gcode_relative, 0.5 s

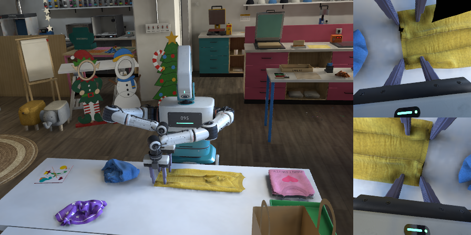R 308 -102 776, 0 -1 -100, 0 -100 1, 50. L 440 -105 780, -20 0 -98, 0 100 0, 51. Base. Camera 1930 280 1725, -92 -17 -35, -17 99 -4

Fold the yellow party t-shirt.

T1 G91 G1 X0.0 Y1.7 Z-0.9 A0.0 B0.2 C0.0 S40.2
T2 G91 G1 X0.3 Y2.8 Z-0.7 A-0.2 B0.2 C0.0 S40.7
